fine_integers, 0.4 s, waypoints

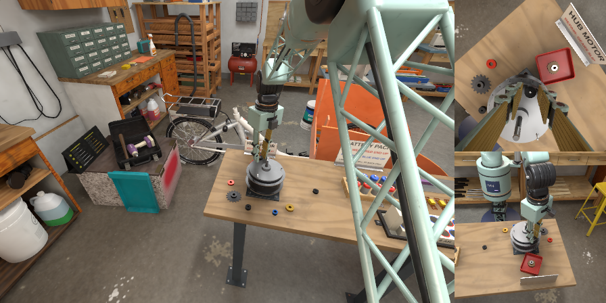R 812 367 146, 0 0 -100, 79 -61 0, 35. Base. Camera 61 241 732, 74 29 -60, 36 -93 0
81166,36729,14619,28186,13873,28,3480,0,0,0

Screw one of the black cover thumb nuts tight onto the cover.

81147,36744,14612,22259,22180,23,3484,1,8,2
